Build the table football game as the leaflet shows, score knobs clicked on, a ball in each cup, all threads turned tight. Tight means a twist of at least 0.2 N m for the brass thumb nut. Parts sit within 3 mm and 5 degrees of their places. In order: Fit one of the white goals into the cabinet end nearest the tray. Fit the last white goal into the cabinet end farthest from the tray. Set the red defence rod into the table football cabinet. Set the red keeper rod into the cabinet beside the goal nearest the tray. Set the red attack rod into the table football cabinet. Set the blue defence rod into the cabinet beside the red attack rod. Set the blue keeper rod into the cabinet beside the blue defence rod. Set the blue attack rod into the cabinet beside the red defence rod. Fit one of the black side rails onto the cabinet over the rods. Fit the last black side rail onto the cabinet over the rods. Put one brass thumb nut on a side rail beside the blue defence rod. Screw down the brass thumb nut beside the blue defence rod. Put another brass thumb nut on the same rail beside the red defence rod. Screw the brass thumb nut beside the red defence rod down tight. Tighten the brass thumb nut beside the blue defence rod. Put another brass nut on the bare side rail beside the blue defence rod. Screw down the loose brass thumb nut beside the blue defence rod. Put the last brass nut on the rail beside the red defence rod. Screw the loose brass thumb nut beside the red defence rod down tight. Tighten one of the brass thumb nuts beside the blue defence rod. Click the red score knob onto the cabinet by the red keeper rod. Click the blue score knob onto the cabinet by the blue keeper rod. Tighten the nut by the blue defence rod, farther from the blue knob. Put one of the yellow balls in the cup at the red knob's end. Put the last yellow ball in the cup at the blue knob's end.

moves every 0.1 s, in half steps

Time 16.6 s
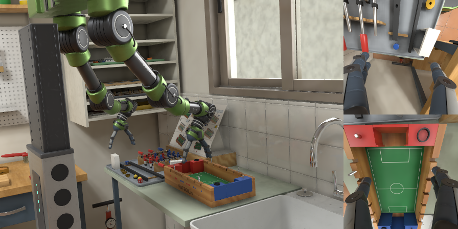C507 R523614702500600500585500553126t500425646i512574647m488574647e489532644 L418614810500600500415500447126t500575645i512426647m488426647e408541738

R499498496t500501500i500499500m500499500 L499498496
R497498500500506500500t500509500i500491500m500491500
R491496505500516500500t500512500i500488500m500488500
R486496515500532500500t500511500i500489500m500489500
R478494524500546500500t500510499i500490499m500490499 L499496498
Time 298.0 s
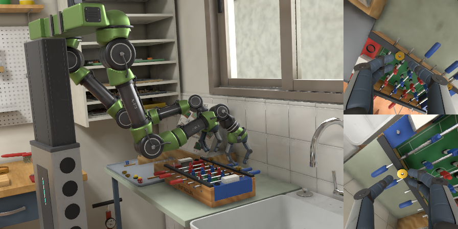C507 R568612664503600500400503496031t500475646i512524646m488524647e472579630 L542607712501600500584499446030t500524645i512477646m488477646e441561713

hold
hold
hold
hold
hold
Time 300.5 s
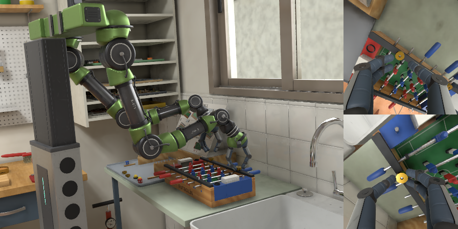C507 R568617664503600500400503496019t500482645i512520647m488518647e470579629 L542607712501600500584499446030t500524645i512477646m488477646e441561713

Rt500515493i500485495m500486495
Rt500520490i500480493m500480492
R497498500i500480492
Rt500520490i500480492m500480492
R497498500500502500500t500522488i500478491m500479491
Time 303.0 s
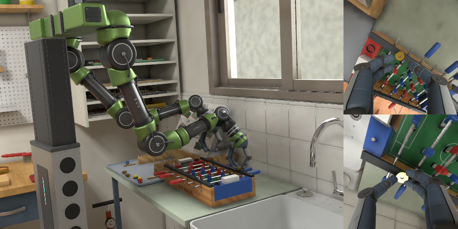C507 R568617664503600499413503550013t500485644i512518646m488513645e475577633 L542607712501600500584499446030t500524645i512477646m488477646e440561713

R496498498500548500500
R497496500500548500500m500481491
R497496500500546500500
R498496501499532498500
Ri500480491m500478490
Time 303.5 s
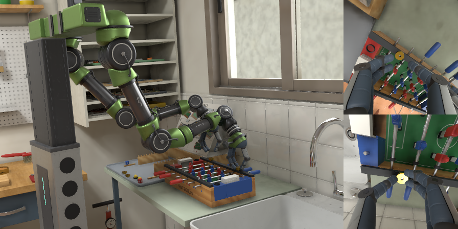C507 R567617663502600498434503575013t500485644i512515645m488515646e479576636 L542607712501600500584499446030t500524645i512477646m488477646e441561713

hold
R498496501500502500500
hold
hold
R498498501500516500500
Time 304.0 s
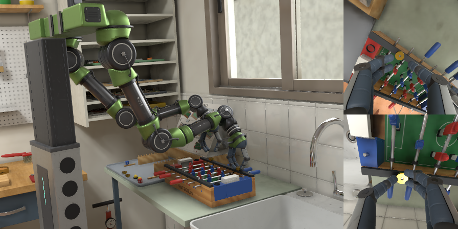C507 R567617663502600498436503577013t500485644i512515646m488515646e480575637 L542607712501600500584499446030t500524645i512477646m488477646e441561713

R498496501500532500500
R498496501500544500500
R498496501499544498500
R498496501499532498500
hold
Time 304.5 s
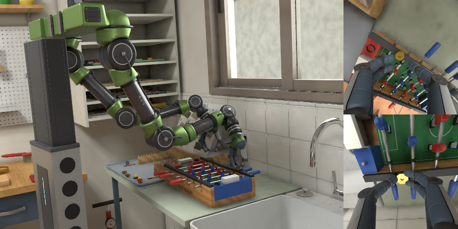C507 R567617663501600497457503590013t500485644i512515645m488516646e483574639 L542607712501600500584499446030t500524645i512477646m488477646e441561713

R500496503
hold
hold
hold
hold
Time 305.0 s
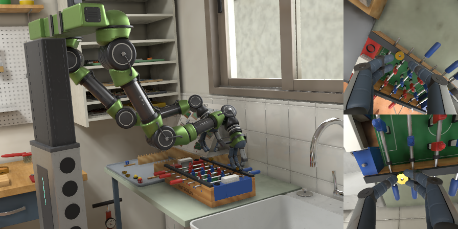C507 R567617663501600497459503591013t500485644i512515645m488516646e484573639 L542607712501600500584499446030t500524645i512477646m488477646e441561713

hold
hold
hold
hold
hold
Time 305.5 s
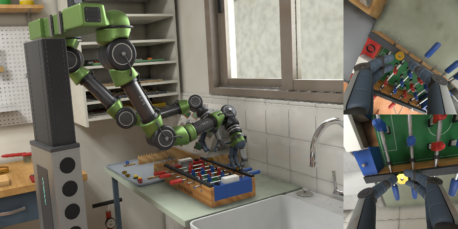C507 R567617663501600497458503591013t500485644i512515645m488516646e484573639 L542607712501600500584499446030t500524645i512477646m488477646e441561713

hold
hold
hold
hold
hold
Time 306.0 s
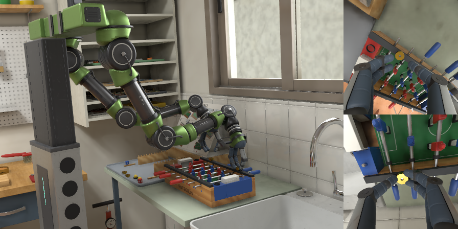C507 R567617663501600497458503591013t500485644i512515645m488516646e484573639 L542607712501600500584499446030t500524645i512477646m488477646e441561713

hold
hold
hold
hold
hold
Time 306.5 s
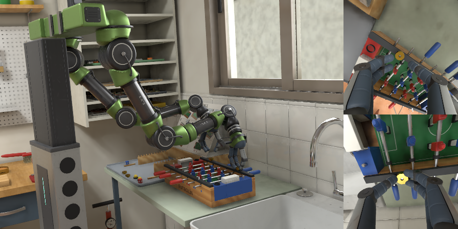C507 R567617663501600497458503591013t500485644i512515645m488516646e484573639 L542607712501600500584499446030t500524645i512477646m488477646e441561713

hold
hold
Ri500482492
hold
hold
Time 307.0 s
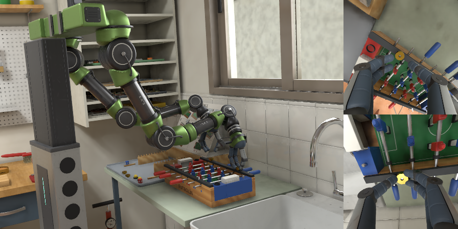C507 R567617663501600497458503591013t500485644i512515645m488516646e484573639 L542607712501600500584499446030t500524645i512477646m488477646e441561713

hold
hold
hold
hold
R497498500500500500500
